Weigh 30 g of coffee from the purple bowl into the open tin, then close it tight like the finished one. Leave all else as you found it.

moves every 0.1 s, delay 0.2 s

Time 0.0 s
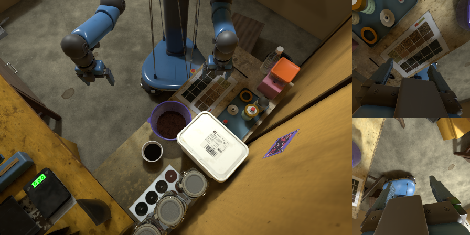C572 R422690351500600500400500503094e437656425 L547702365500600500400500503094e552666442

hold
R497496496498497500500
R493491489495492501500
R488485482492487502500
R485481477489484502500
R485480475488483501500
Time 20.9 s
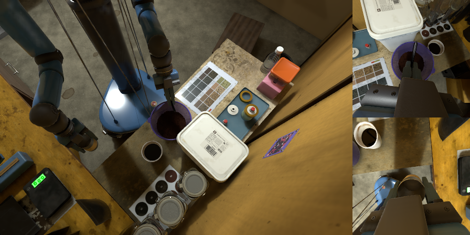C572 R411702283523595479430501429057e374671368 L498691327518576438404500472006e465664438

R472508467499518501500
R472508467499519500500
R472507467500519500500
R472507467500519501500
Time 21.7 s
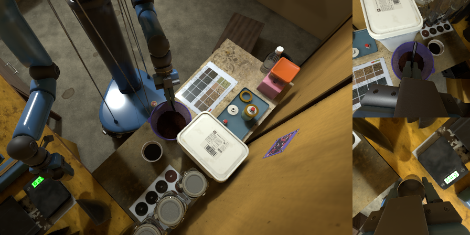C572 R386709253507595471402501478057e374668349 L498691327518577438404500472006e465664438

R478506474499515501500
R483504481500511500500
R491501490500506500500
hold
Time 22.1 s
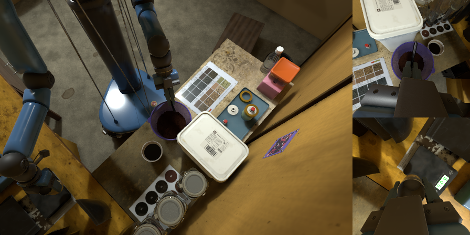C572 R376712242500595470400500501057e373664339 L498691327518577438404500472006e465664438

hold
hold
R500500500
hold
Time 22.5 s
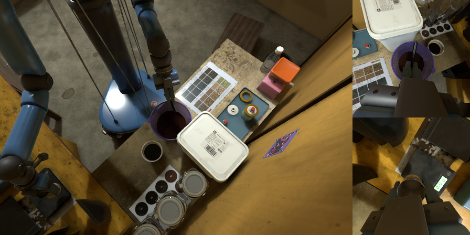C572 R376712241499595469400500502057e373664338 L498691327518577438404500472006e465664438

hold
hold
R490505492
R479512485
R477517483
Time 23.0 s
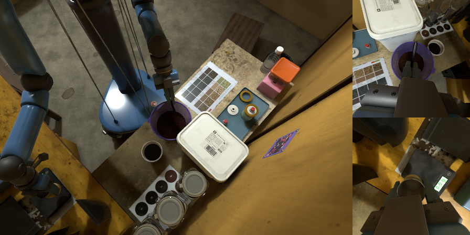C572 R374713239499595469400500502057e373663337 L498691327518576438404500472006e465664438

R480519485
R488519491
R496516497
R499509501
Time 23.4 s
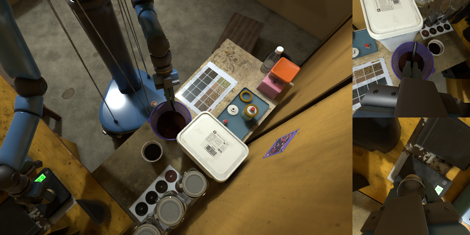C572 R366721233499595470400500502057e370660331 L498691327518577438404500472006e465664438

hold
hold
hold
R500501500500500500515
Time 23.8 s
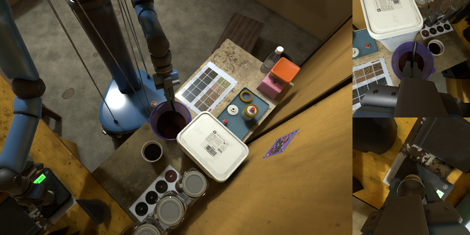C572 R366724233499595469400500502057e370660331 L498691327518576438404500472006e465664438

hold
hold
hold
hold
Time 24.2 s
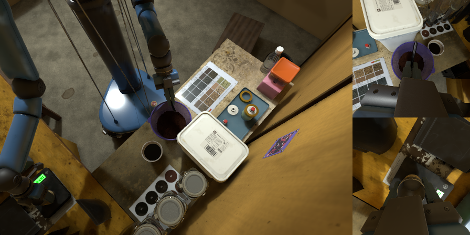C572 R366724233499595469400500502060e370660331 L498691327518576438404500472006e465664438

R500499499
R500497500
R500490503
R500481506
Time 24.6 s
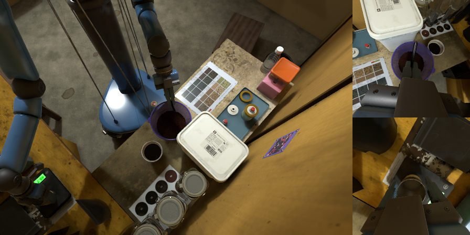C572 R366724233499595469400500502072e370660331 L498691327518577438404500472006e465664438

R500473508
R500470510
R500474509
R500481506
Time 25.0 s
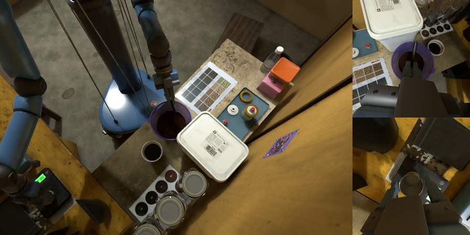C572 R366715236499595469400500502072e370662334 L498691327518577438404500472006e465664438

R500489503
hold
hold
hold
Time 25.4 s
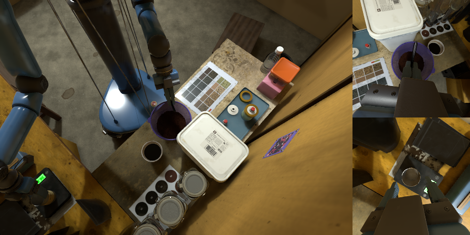C572 R366708238499595469400500502072e370663336 L498691327518576438404500472006e465664438

R497495489500504500460
R492490479500509500460
R480489477499512500460
R467494481499514500500
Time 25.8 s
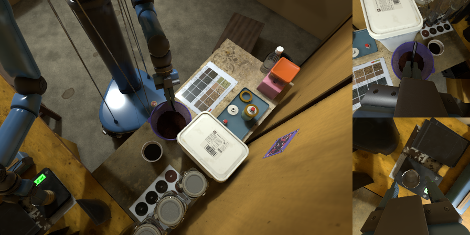C572 R364706234497595469400500509072e370660331 L498691327518576438404500472006e465664438

R459502491499515500500
R457511502499515501460
R463522513499514501460
R471529520499514501467
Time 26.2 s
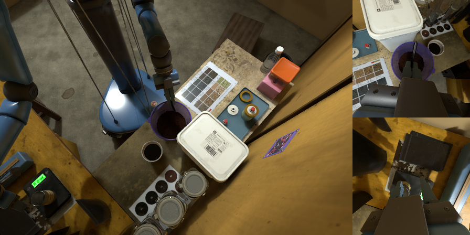C572 R348707229490595470405500530033e365657326 L498691327518577438404500472006e465664438

R483535523499514501500
R493535522498513501500
R499531515499508500500
R500524507500503500500
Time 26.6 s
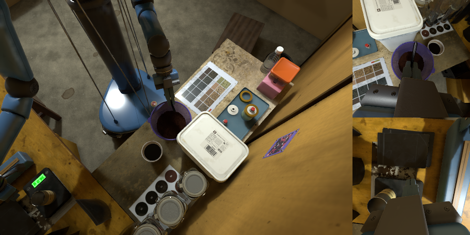C572 R339721238483594471413500550000e364662334 L498691327518577438404500472006e465664438

R500517502
R501513500
R501511500
R500509500
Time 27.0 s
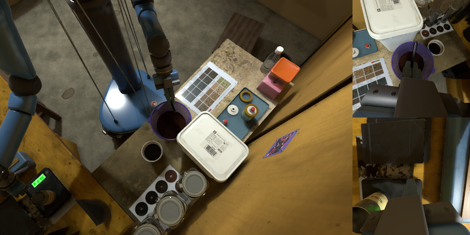C572 R339730240482594471415500552000e364662335 L498691327518577438404500472006e465664438

R500504500
R500500500
R500492500
R501483501
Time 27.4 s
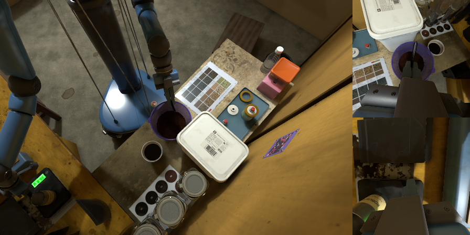C572 R339732240482594471414500552000e364662334 L498691327518576438404500472006e465664438

R507478504
R514478509
R521482514
R526489516
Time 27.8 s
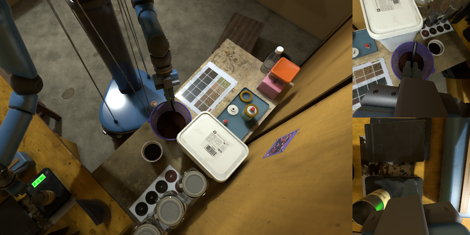C572 R342723242483594471414500552000e366664338 L498691327518577438404500472006e465664438

R525493515
R520495512
R511498507
hold
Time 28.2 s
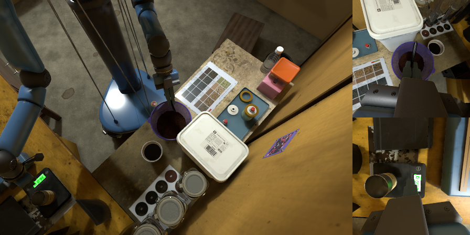C572 R352719248482594471414500552000e370666345 L498691327518577438404500472006e465664438

hold
hold
hold
hold
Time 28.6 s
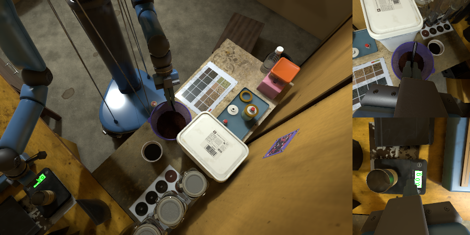C572 R353720249482594471414500552000e370667346 L498691327518577438404500472006e465664438

L493501493504507497500
L485502485507515493500
L479503478510522490500
L475504473512525489500
L473504471512527489500
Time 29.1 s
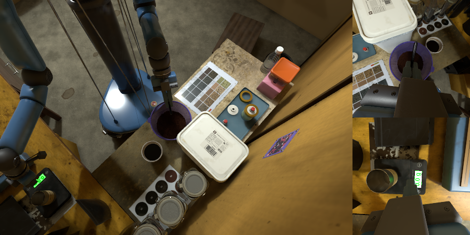C572 R353719249482594471414500552000e370667346 L493691323515580441401509487006e471667430

L472505471511528489500
L472505471511528490500
L472506471511528490500
L472507470510528491500
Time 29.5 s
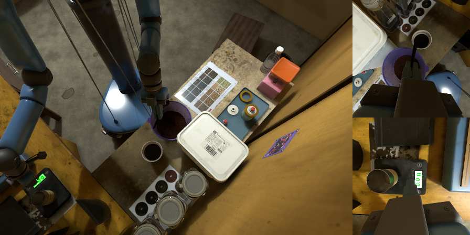C572 R353720249482594471414500552000e370667346 L482694310507587452408524530006e475671410

L473508471509528492500
L473508472509529492500
L473509472509529492500
L474511472509529493500
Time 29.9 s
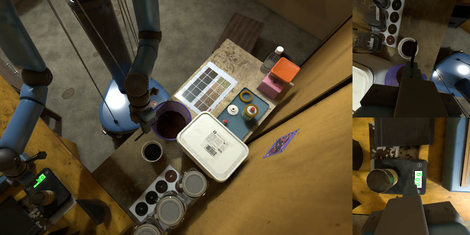C572 R353720249482594471414500552000e370667346 L469697297501593464434528570006e474670390

L475513473509530494500
L475516474508530494500
L477518475508530495500
L479522478508530496500
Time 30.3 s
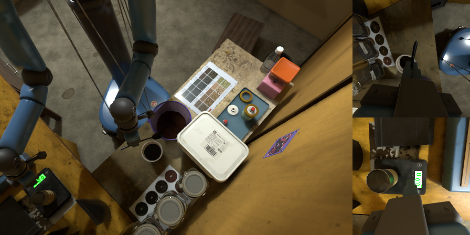C572 R353720249482594471414500552000e370667346 L458703284499598478475521594006e470665371

R500499500 L482526482508530496500
L488531488508530496500
L494534494507528497500
L498532499505521499500
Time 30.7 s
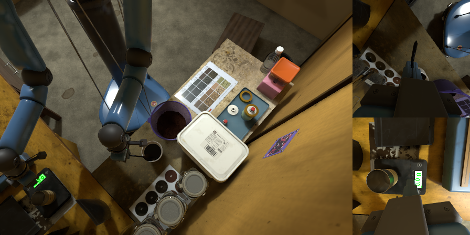C572 R353719249482594471414500552000e370667346 L449715275499600494527506596006e466657356

L499526501503513499500
L500515501501506499500
hold
hold
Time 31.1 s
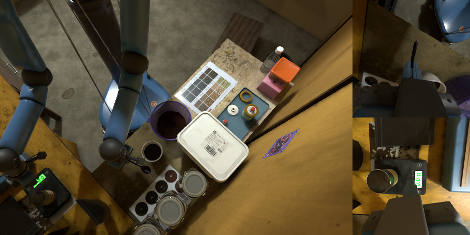C572 R353719249482594471414500552000e370667346 L448727274500600500548500588006e464654351

hold
hold
L499512499
L498523499
L499523500
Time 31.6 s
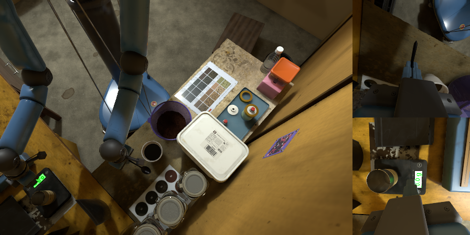C572 R353719249482594471414500552000e370667346 L448729274500600500547500588006e464653351

L499518500
L500509500
hold
hold
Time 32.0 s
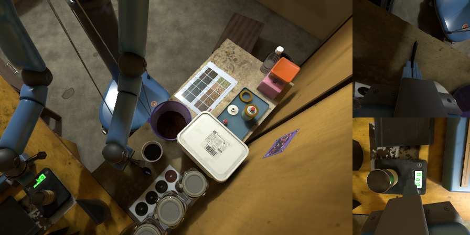C572 R353719249482594471414500552000e370667346 L448737274500600500547500588006e463651348

hold
L500500500501500500516
hold
hold
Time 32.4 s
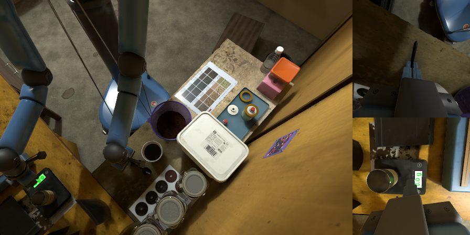C572 R353719249482594471414500552000e370667346 L448737274500600500547500588006e463651347

hold
hold
hold
hold
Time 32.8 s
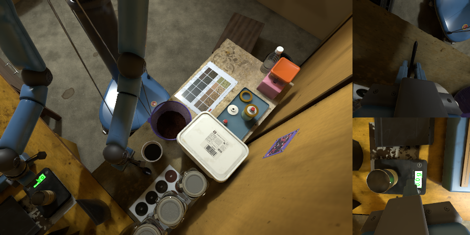C572 R353719249482594471414500552000e370667346 L448737274500600500547500588022e463651347

hold
R509500509499494500540 L500486500
R519499518498487501540 L501471501499498500500
R527498524498481501540 L507461505497489501500
R533497526498478501540 L514457509495480502500
R537498525498477501528 L519459511493474502500
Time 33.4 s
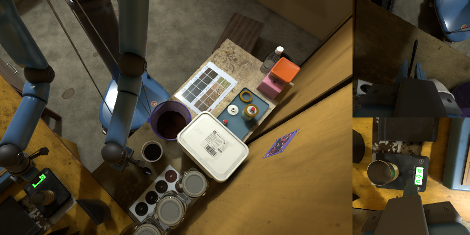C572 R359719254486593467408500540009e371669355 L448729274500600499544501590022e465655353

R539499521498477500500 L522462512493470502500
R541499517498477500500 L523464512493470503500
R543499514498476500500 L525464512493470504500
R544499512498476499500 L526465514493470504500
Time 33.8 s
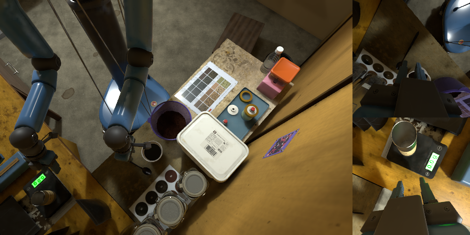C572 R375718264498592461400500506044e372671367 L456710279499599488506512599022e470663366

R544499511498477499500 L528466515493470504500
R545499510498477499500 L529468515492470504500
R545498509498477499500 L530470516492470504500
R545498508498477498500 L532472517492470505500
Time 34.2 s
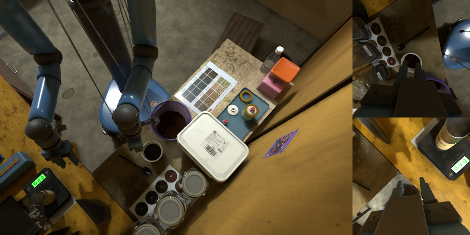C572 R395718270512591460405499470044e372671371 L468695285501597476461522590022e474666375

R546498508498476498500 L533474518492470505500
R546499509498476498500 L535476519491471505500
R545499510499477498500 L536478519491471506500
R544498512499477498500 L537481520491471506500
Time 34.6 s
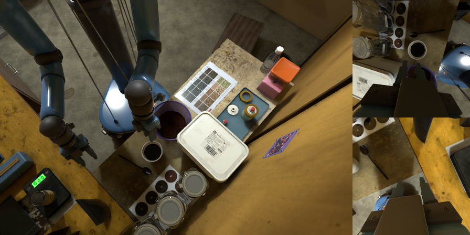C572 R415717273527589464421500438044e373671369 L482683293507594465425527560022e476669383

R541499512499478498500 L538484521490472506500
R532505510499483498500 L539487522489472506500
R521510507499489499500 L540489523489472506500
R509508504500495500500 L540492523489473507500
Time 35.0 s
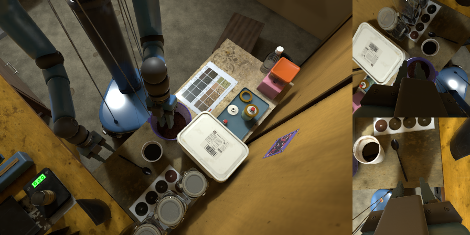C572 R433718278540588474446500416044e376671365 L499675302515588456405525518022e478670393

L540494523488473507500
R500500500 L541495524488473507500
L540497523488474506500
L534498520489478505500
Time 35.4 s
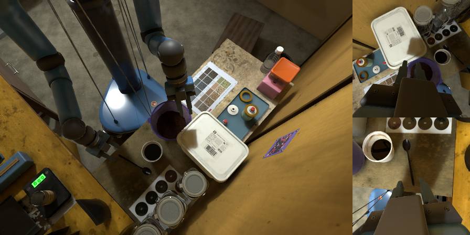C572 R437720280542588477452500412044e376670365 L519671314527581448406511468022e476671402

L526498515492484504500
L514499508496491502500
L504500502
hold
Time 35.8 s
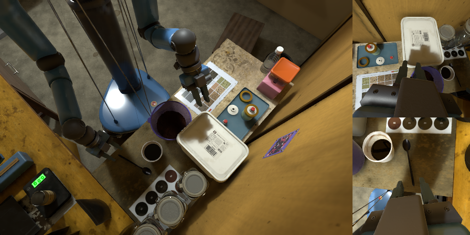C572 R437720280542588477452500412044e376670365 L530671320535577446416500446022e473671407

hold
R501507500497499495476
R502514499494499490500
R501520499493500486500
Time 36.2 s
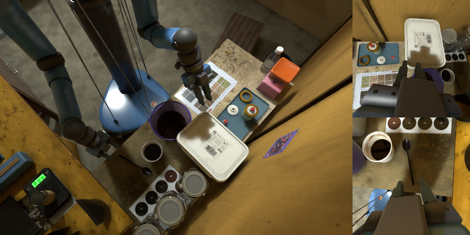C572 R438720280543587476452500412044e376671366 L530671320536577447417500445022e473671407

R501521498492500485500
R500521499493500488500
R500518499495500492500
R500515500498501496500
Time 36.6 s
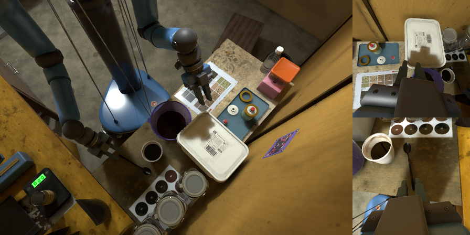C572 R438729279559574468453500412020e373671370 L530671321536577447417500445022e473671407

R500512500
R500506500500500499500
hold
R500500500
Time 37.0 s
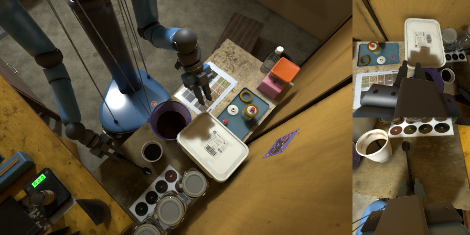C572 R438736279563570466452500412020e373671370 L530671320535577447417500445022e473671407

hold
hold
R500501500
R500502500
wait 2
R500503500
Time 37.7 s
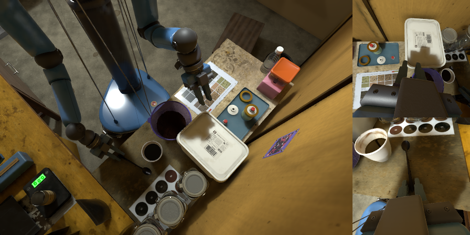C572 R438736279564569466452500412020e373671370 L530671321536577447417500445022e473671407

hold
R500503500500500501480
hold
hold
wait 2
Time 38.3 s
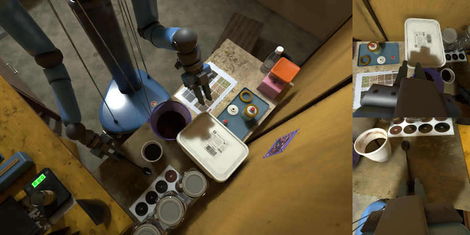C572 R438736279563569465452500412020e373671370 L530671321536577447417500445022e473671407

hold
R500503500
hold
hold
R500490500
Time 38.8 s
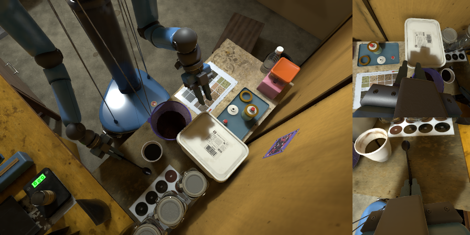C572 R438736279563569465452500412008e373671370 L530671321536577447417500445022e473671407

R500478500
R501473500
R500476501
R500485500
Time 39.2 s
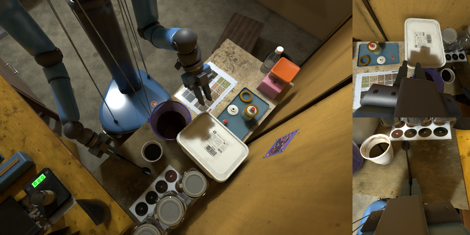C572 R438728279563570466452500412008e372671372 L530671320535577447417500445022e473671407

R500495500
hold
hold
R500498500 L500498500
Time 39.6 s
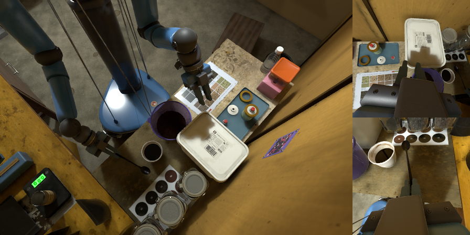C572 R438724279563570466452500412008e372671373 L530671320536577447417500445022e473671407

R500493500e500493500 L500493500e500493501
R500486500e500485500 L500486500e499485501
R500480500e500480500 L500479500e500480500
R500475500e500479501 L500475501e501479498
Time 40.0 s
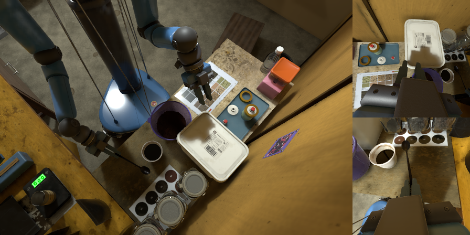C572 R438720279563570466452500412008e372668373 L530666320536577447417500445022e473668407

R500473500e500479501 L500473500e502479497
R500477501e500479501 L500477500e501479499
R500480500e500479500 L500480500e499479501
R500480500e500479500 L500480500e499479501
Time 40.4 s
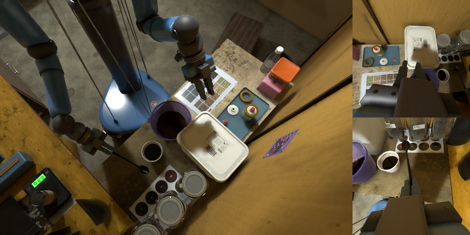C572 R438710279563570466452500412008e372659373 L530656320536577447417500445022e474659406

R500478500e500479500 L500479500e500479500
R500479500e500479500 L500479500e499479501
R500479500e500479500 L500479500e499479501
R500479500e500479500 L500480501e499479501
